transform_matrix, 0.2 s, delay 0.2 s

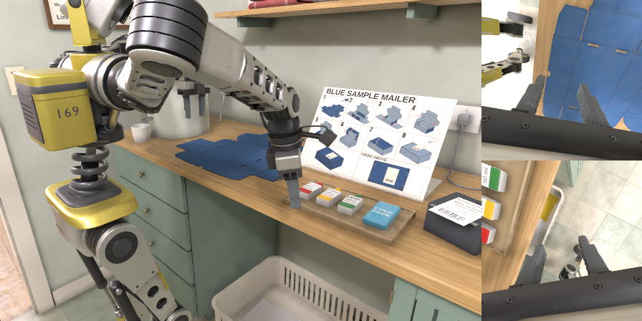R 239 -470 976, 17 -9 -98, -78 -62 -8, 50. L 407 106 1042, -4 0 -100, 100 -2 -4, 50. Base. Camera -281 -837 1304, 65 67 -36, 71 -70 -2
right matrix: 0.598 -0.782 0.174 0.239 -0.782 -0.617 -0.087 -0.470 0.176 -0.084 -0.981 0.976; gripper: 0.050
left matrix: 0.020 0.999 -0.041 0.407 1.000 -0.020 -0.004 0.106 -0.005 -0.041 -0.999 1.042; gripper: 0.050
base: 0.000 0.000 0.000

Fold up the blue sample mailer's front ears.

right matrix: 0.007 -0.989 -0.150 0.280 -0.990 -0.028 0.141 -0.368 -0.144 0.147 -0.979 0.981
left matrix: -0.536 0.843 -0.041 0.409 0.844 0.535 -0.032 0.146 -0.005 -0.052 -0.999 0.998
